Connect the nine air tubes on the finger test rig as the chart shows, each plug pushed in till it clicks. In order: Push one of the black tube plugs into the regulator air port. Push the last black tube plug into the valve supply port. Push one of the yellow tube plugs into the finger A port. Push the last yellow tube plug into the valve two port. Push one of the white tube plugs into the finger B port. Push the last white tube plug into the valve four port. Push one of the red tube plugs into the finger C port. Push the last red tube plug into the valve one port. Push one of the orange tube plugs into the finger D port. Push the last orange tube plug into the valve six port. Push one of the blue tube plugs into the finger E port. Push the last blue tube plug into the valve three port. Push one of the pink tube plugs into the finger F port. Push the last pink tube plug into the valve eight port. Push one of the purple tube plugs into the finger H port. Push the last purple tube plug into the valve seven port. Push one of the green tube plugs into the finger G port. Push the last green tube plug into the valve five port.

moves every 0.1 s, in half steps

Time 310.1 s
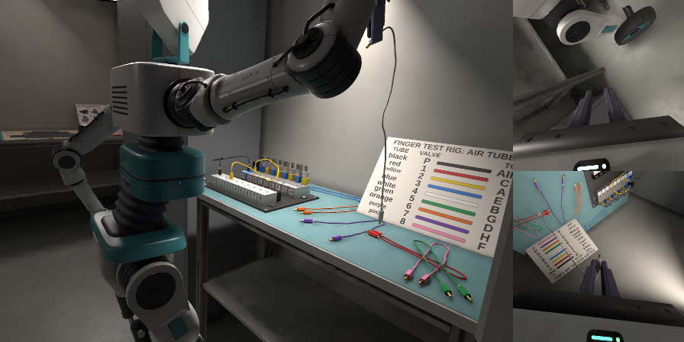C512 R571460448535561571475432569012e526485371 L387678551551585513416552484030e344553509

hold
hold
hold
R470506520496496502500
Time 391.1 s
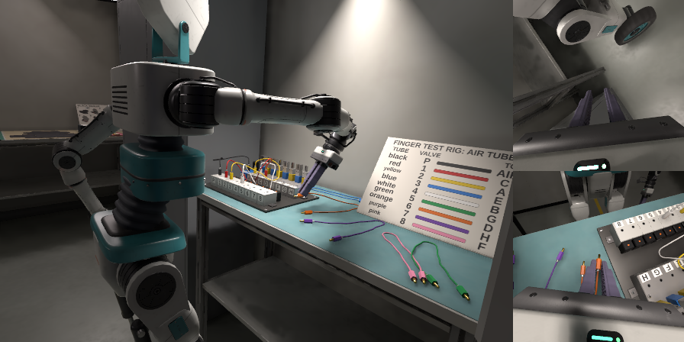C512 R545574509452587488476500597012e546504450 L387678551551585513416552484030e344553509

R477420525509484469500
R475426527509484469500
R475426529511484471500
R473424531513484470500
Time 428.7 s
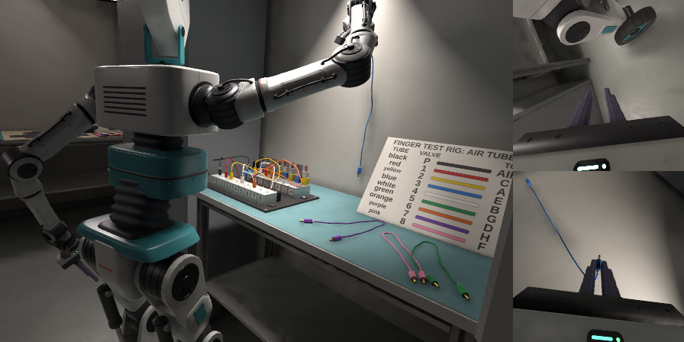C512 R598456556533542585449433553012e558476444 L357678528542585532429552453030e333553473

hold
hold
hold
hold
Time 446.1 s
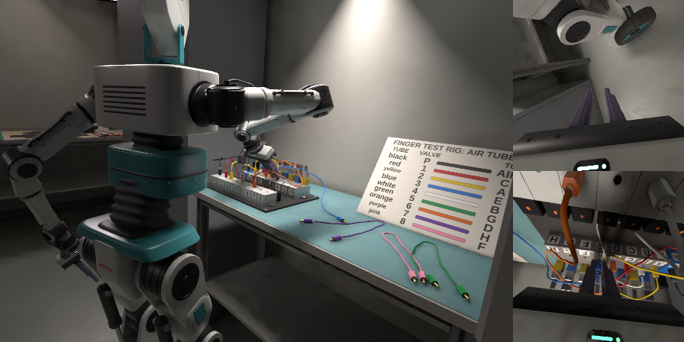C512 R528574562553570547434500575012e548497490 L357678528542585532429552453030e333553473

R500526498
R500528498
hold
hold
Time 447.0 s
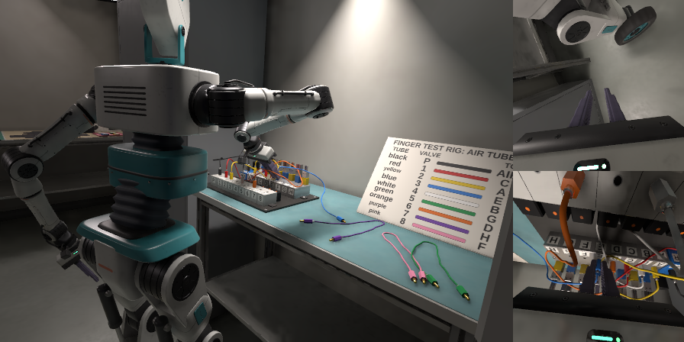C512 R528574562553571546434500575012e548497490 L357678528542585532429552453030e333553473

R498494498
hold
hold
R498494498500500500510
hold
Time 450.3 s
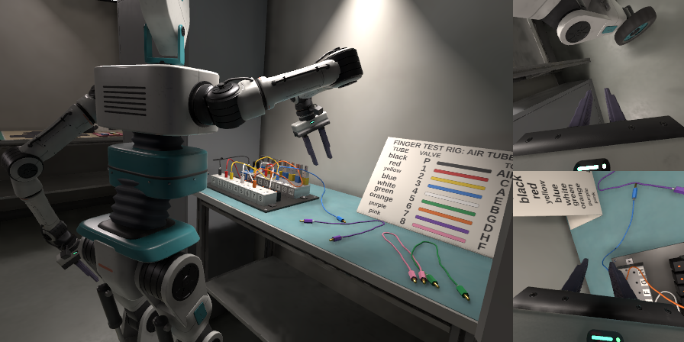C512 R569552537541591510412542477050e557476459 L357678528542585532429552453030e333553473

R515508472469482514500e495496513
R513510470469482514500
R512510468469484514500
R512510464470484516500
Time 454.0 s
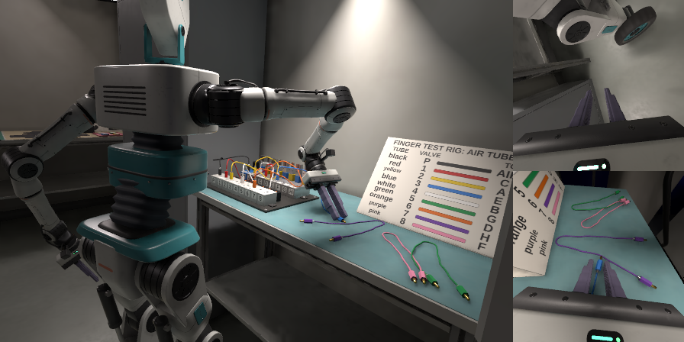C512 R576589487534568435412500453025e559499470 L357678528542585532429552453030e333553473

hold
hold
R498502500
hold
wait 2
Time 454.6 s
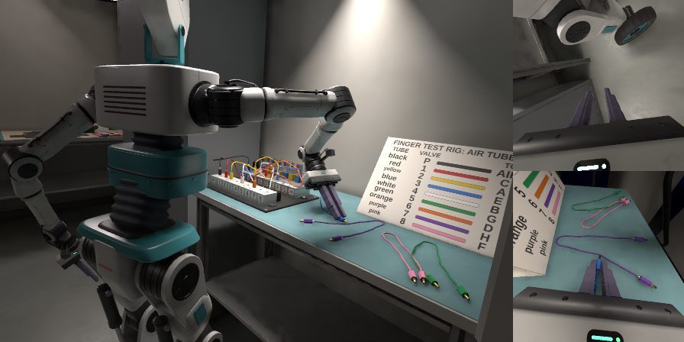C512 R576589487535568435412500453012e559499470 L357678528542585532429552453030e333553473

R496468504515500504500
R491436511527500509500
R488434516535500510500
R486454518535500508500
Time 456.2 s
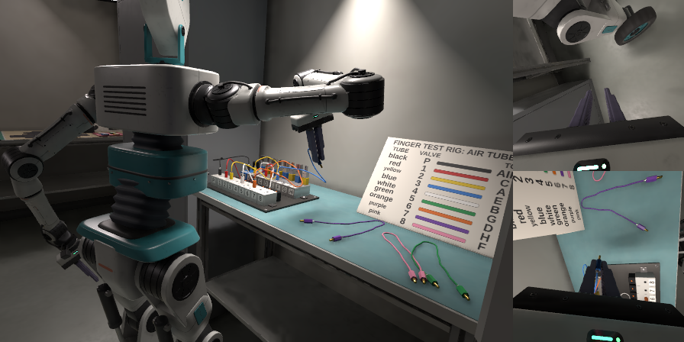C512 R557543509529592527412537470012e558494420 L357678528542585532429552453030e333553473

R459420545531512486500
R451426550528514483500
R440444559524516481500
R431460566520516482500e491408614
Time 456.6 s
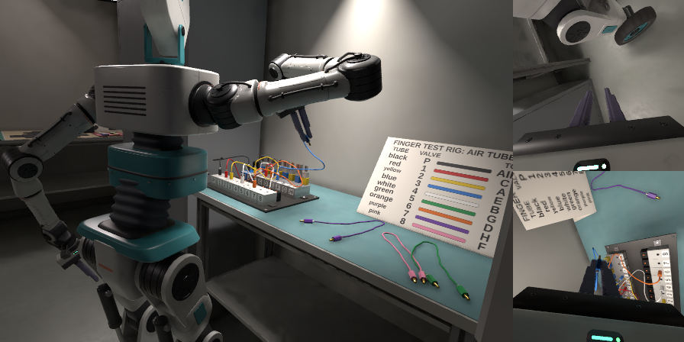C512 R546527520544579542416553489012e559482431 L357678528542585532429552453030e333553473

R423472569517518486500e475404634
R421478569515520490500e460414641
R421484569515520494500e444430641
R419484568516522498500e431446633
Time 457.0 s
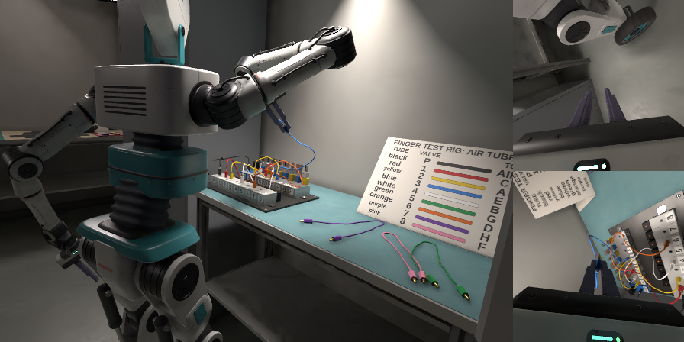C512 R529522536558569543421561508012e549463462 L357678528542585532429552453030e333553473

R419484568517524504500e425460617
R419484568519526510500e423474601
R421486565522524514500e429486583
R423488563522522518500e437494566
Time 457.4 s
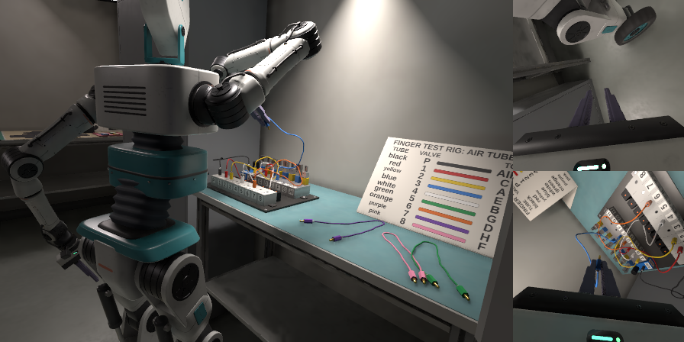C512 R511519550562567540421553532012e532456485 L357678528542585532429552453030e333553473

R426488559525520521500e448498552
R430490554525518523500e457502543
R433498550523516524500e460506539
R435512544521516524500e464512536
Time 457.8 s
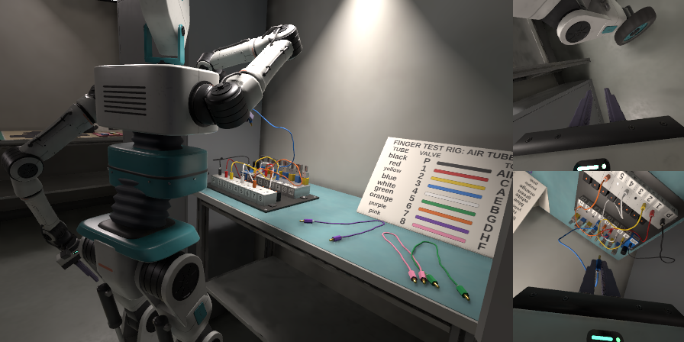C512 R495517562557570543421532552012e521457496 L357678528542585532429552453030e333553473

R439542529517518524500e468522538
R443570511513520525500
R449590496511520525500
R458596481509518523500
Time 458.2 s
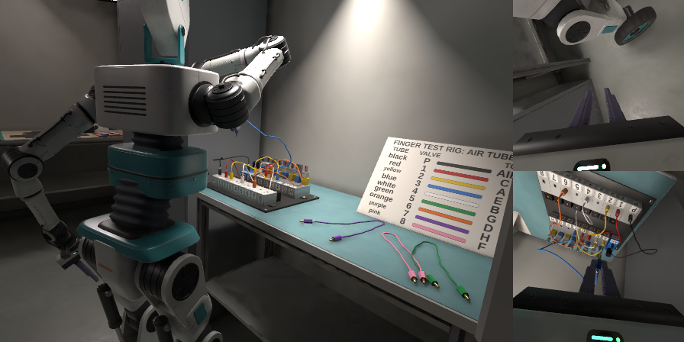C512 R482531566550576542426511566012e515463505 L357678528542585532429552453030e333553473

R473592459508514517500
R489582437509514509500e503524512
R505570425510510501500e499514508
R516564426508508497500e497516510
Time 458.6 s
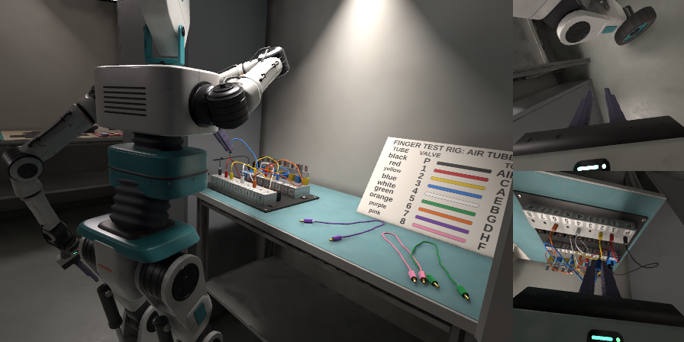C512 R479549553548576544432501573012e514470508 L357678528542585532429552453030e333553473

R518568448506506497500e492528517
R515572474e490536519
R520562500500500498500e498532514
R524544515
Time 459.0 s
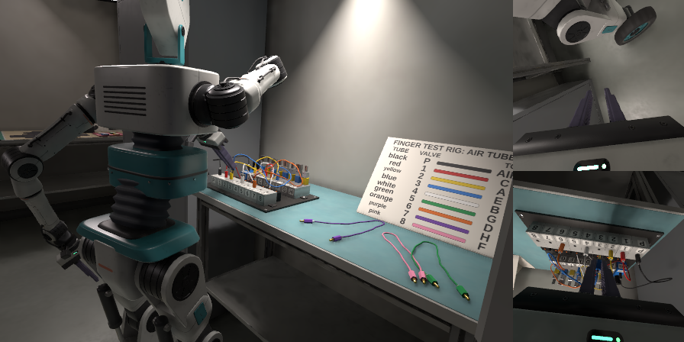C512 R482563546551574545434500575012e513476512 L357678528542585532429552453030e333553473

R516522512
hold
R500500500
hold
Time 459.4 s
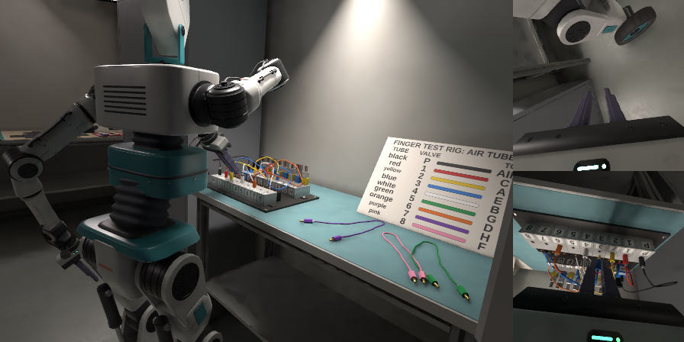C512 R485567548551574545434500575012e515478512 L357678528542585532429552453030e333553473

hold
R500506500
R502514498500500498500
R502516498
R500512500
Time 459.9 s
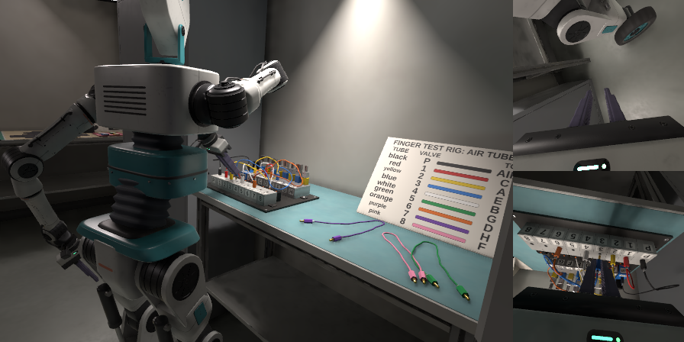C512 R486569548551573545434500575012e514479513 L357678528542585532429552453030e333553473

R500508502
R502506504
R504504504
R504504504
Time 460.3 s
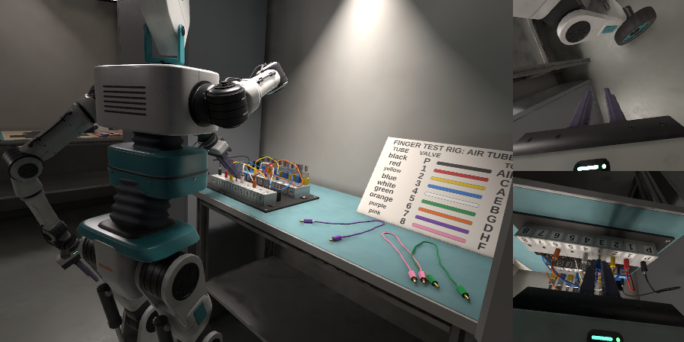C512 R486571548551573545434501575012e514480513 L357678528542585532429552453030e333553473

R502506502
R500506500
R500506500
R500508500
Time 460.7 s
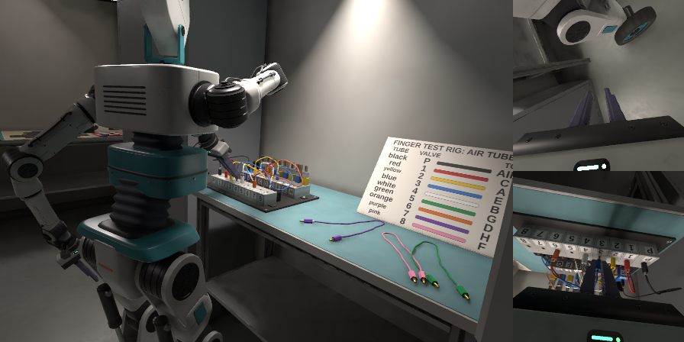C512 R486572549552573545434501575012e514481514 L357678528542585532429552453030e333553473

hold
hold
hold
R500512500
R498520500
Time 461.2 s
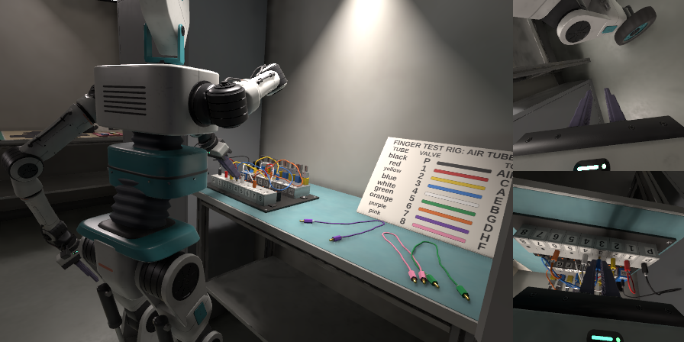C512 R486573549552573545434500575012e514482514 L357678528542585532429552453030e333553473

R500524500
R500526498
R500530498
R500528498
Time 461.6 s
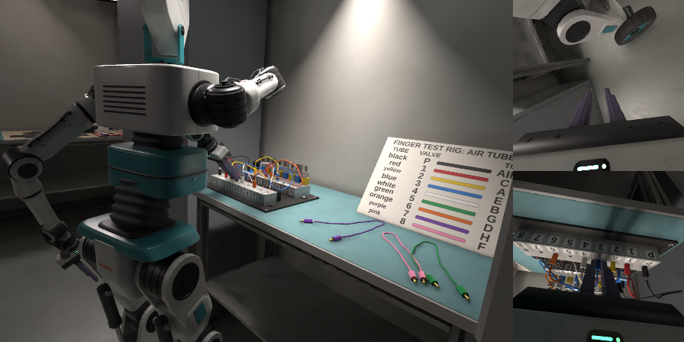C512 R486574549553571546434500575012e512484515 L357678528542585532429552453030e333553473

R500530498
hold
hold
R500518498e507496495
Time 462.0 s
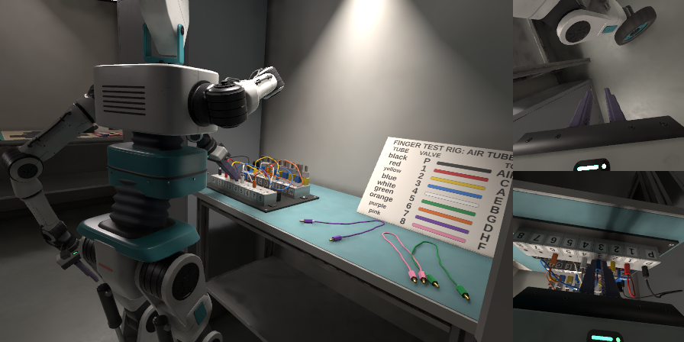C512 R486575549554570547434500575012e512484515 L357678528542585532429552453030e334553473

R500508498
R500500498
R500496498496500504500
R498494498
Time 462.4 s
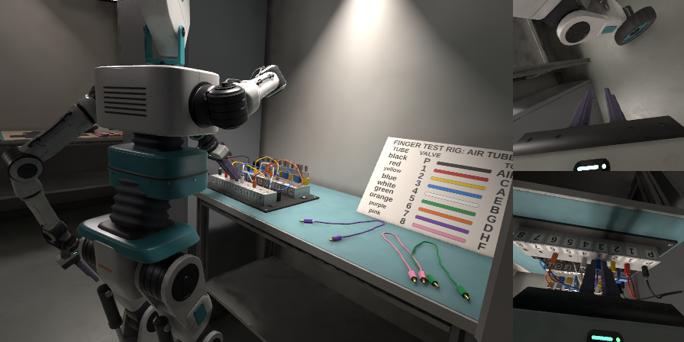C512 R486574549551573545434500575012e513482514 L357678528542585532429552453030e333553473

hold
hold
R498494498500500500510
hold
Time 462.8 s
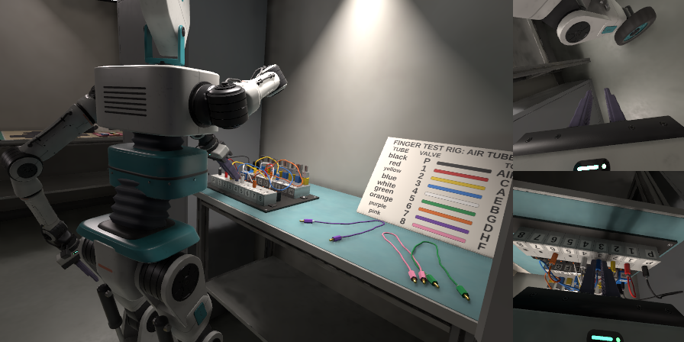C512 R486574549551574545434500575012e514482514 L357678528542585532429552453030e333553473

hold
hold
hold
hold
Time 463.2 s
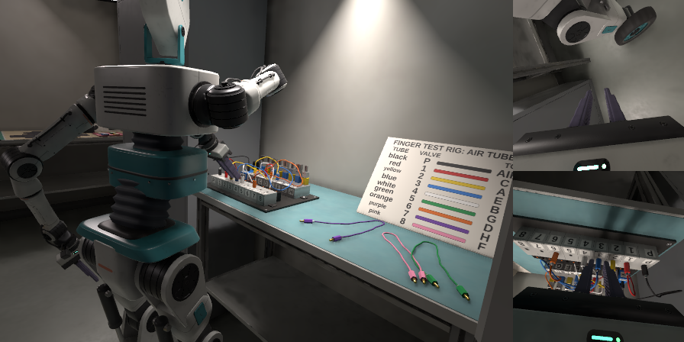C512 R486574549551573545434500575022e514482514 L357678528542585532429552453030e333553473

R495490494
R484470486
R478450482
R476436481
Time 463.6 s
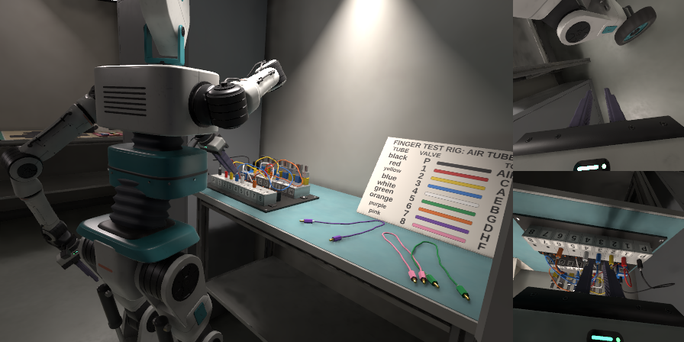C512 R482565546551573545434500575022e513479513 L357678528542585532429552453030e333553473

R480426484
R486418487e497452478
R491414491
R493412495e500438464
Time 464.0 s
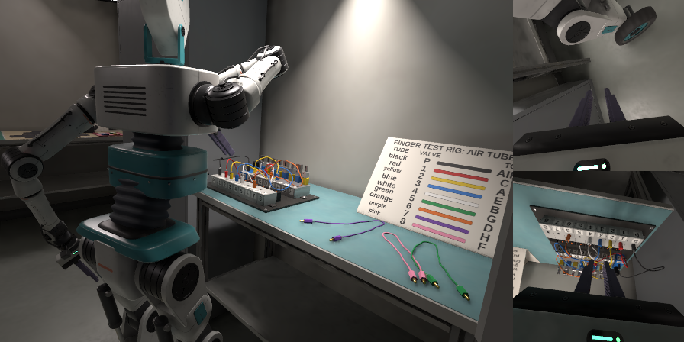C512 R479547543551574545434500575022e513469508 L357678528542585532429552453030e333553473

R498432498e492438463
R498468500
R500494500
hold
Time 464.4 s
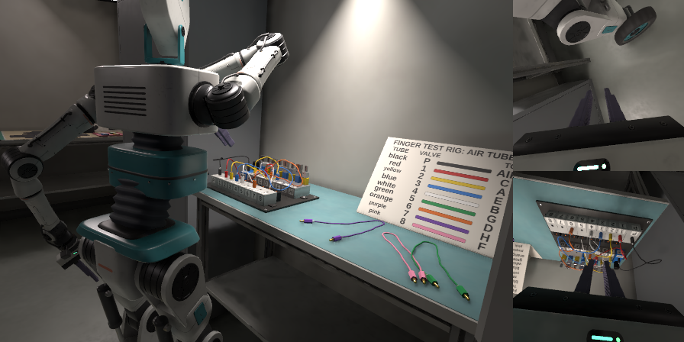C512 R479540543551574545434500575022e513460503 L357678528542585532429552453030e333553473

hold
hold
B500500499
B500500490
B500500474
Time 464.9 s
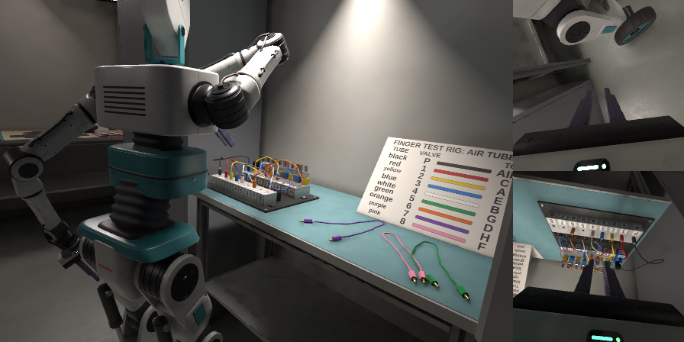C512 R481540541552573544436500577022e513460502 L358678529542585531428552454030e333553474

L502500502 B500500457
R502500500 B500500445
B500500438
B500500438
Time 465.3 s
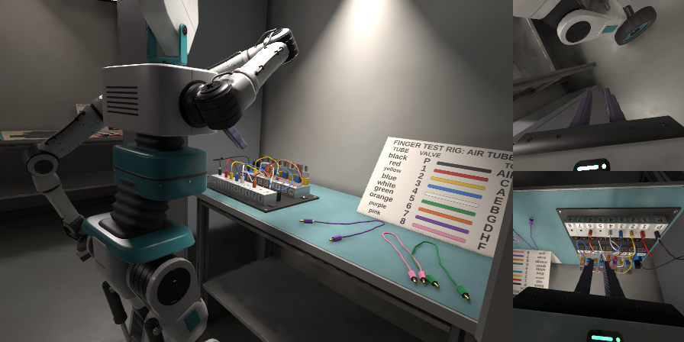C512 R493540531559573534450500586022e518460488 L371678541547585523421552467030e336553489

R500500498 B500500444
B500500455
B500500470
R500500502 B500500488
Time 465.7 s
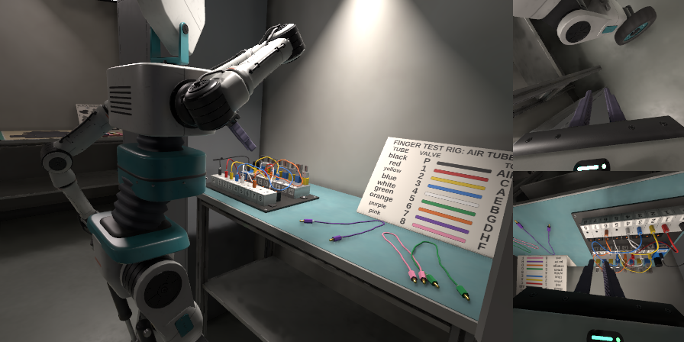C512 R501540522562573527461500592022e521460475 L380678547549585517418552477030e340553501

R498500502 L498500498
R498500502
hold
hold
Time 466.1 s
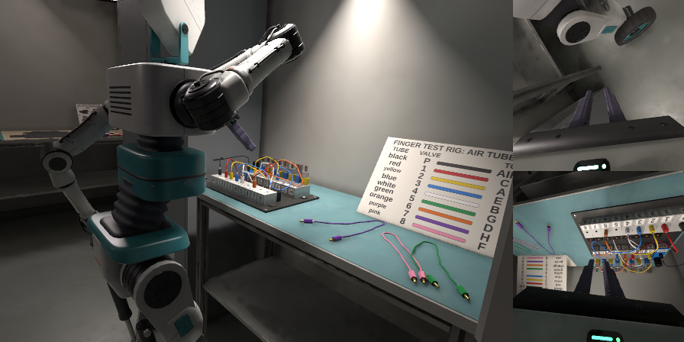C512 R500540523562573527460500592022e520461475 L380678546549585517418552477030e340553501

R549504484487504491528
R595506467474508485500
R608510459468506488500
R602508460465504492500
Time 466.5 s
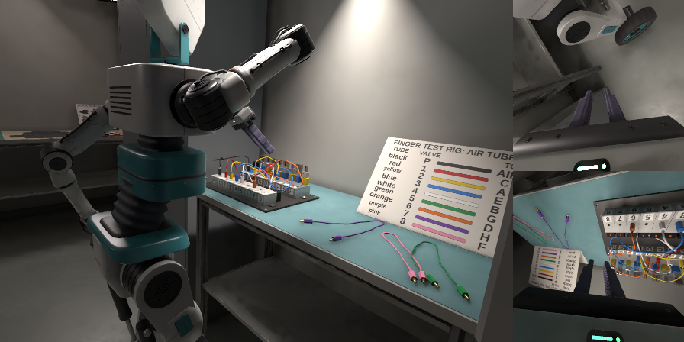C512 R520542516569571510465521591035e526462470 L380678547549585517418552477030e340553501

R592508461463500496500
R582508460464496502500e531504458
R574508461464492506500
R568508462467488510500
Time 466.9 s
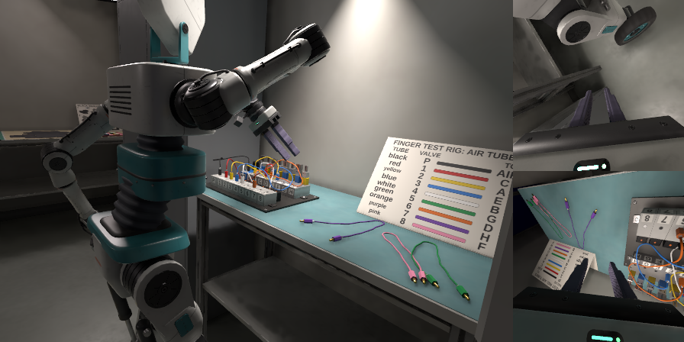C512 R536544509568573494462542582050e534463460 L380678547549585517418552477030e340553501

R562508463469484514500
R558508463472480515500
R552508464474478515500
R550508462476476515500
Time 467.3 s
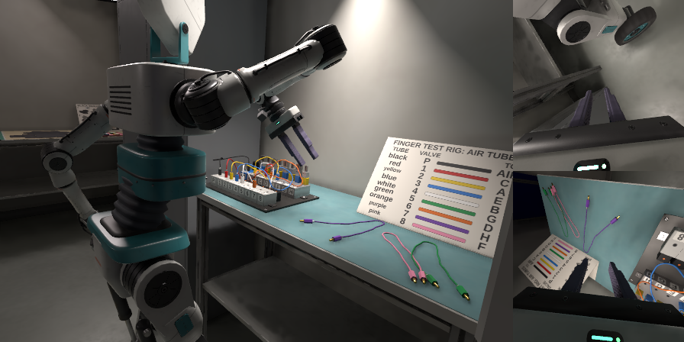C512 R550546500560579486443554562050e542467448 L380678547549585517418552477030e340553501

R548506460476476515500e516506444
R544506461475476513500e510504450
R542506459475476513500e510508450
R543506457478474515500e510512449
